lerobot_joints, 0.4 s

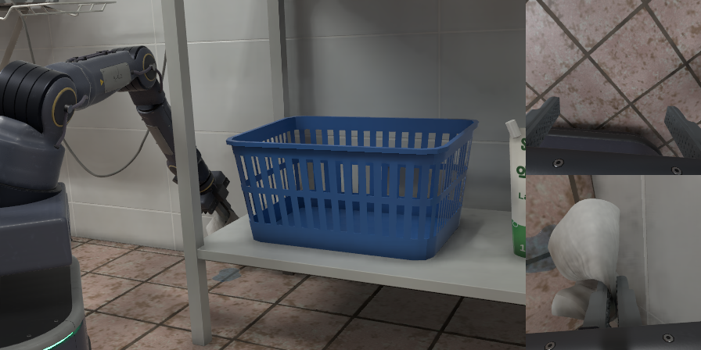R joints 32 76 -20 55 -71 14 -6, 556 -634 165, 29 -53 -80, 53 -60 59, 7. L joints -40 63 -14 91 -7 38 38, 442 -48 307, 0 0 -100, 0 -100 0, 110. Torso joints 19. Camera -1184 -254 689, 94 -26 -23, -28 -96 -6
{"right_j1.pos": 32.2, "right_j2.pos": 75.7, "right_j3.pos": -19.7, "right_j4.pos": 54.6, "right_j5.pos": -71.2, "right_j6.pos": 13.6, "right_j7.pos": -6.5, "right_grip.pos": 6, "left_j1.pos": -39.9, "left_j2.pos": 63.5, "left_j3.pos": -14.1, "left_j4.pos": 90.8, "left_j5.pos": -7.1, "left_j6.pos": 37.6, "left_j7.pos": 38.4, "left_grip.pos": 100, "t1.pos": 19.0}

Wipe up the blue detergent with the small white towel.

{"right_j1.pos": 31.9, "right_j2.pos": 75.8, "right_j3.pos": -20.5, "right_j4.pos": 54.4, "right_j5.pos": -71.5, "right_j6.pos": 13.4, "right_j7.pos": -5.6, "right_grip.pos": 7, "left_j1.pos": -39.9, "left_j2.pos": 63.5, "left_j3.pos": -14.0, "left_j4.pos": 90.8, "left_j5.pos": -7.1, "left_j6.pos": 37.6, "left_j7.pos": 38.4, "left_grip.pos": 100, "t1.pos": 19.1}
